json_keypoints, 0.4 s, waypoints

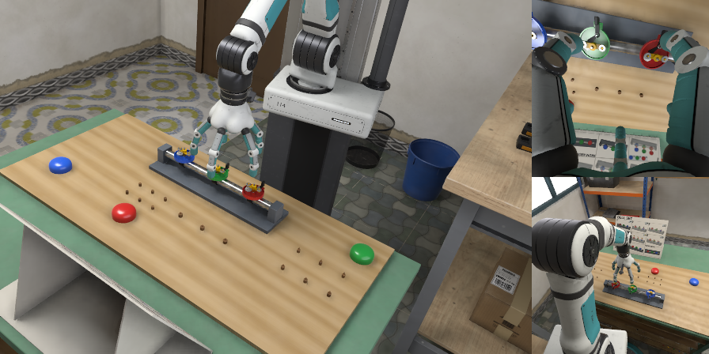R 502 -74 171, 0 0 -100, 85 53 0, 144, tips 0 -78 147, 78 -25 147, 48 66 147, -48 66 147, -78 -25 147. Base. Camera 1396 268 812, -78 -21 -58, -34 93 12
{"arm": {"points": [501.9, -73.6, 291.3, 431.9, -117.1, 171.4, 571.6, -30.4, 171.2], "thumb": [0.0, -78.0, 147.2], "index": [77.5, -25.2, 146.9], "middle": [47.9, 65.8, 147.0], "ring": [-47.5, 65.7, 146.9], "little": [-77.7, -25.2, 147.2]}, "base": [0.0, 0.0, 0.000]}

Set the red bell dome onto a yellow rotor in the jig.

{"arm": {"points": [529.9, -108.1, 291.0, 482.7, -159.4, 171.3, 576.3, -57.0, 170.7], "thumb": [0.0, -70.1, 147.3], "index": [61.4, -19.8, 146.8], "middle": [38.4, 52.0, 147.0], "ring": [-38.0, 51.9, 146.9], "little": [-61.5, -20.3, 147.2]}, "base": [0.0, 0.1, 0.000]}
